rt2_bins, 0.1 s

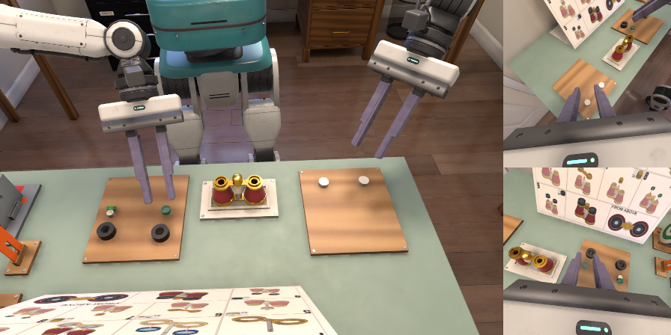R 522 -114 73, 65 5 -76, 9 -100 0, 29. L 496 265 117, 41 -46 -79, -74 -67 0, 34. Base. Camera 890 24 559, -64 5 -76, 11 99 -3

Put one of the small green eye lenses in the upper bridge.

0 128 128 126 128 128 128 198 128 128 128 128 128 128 186 128 128 128
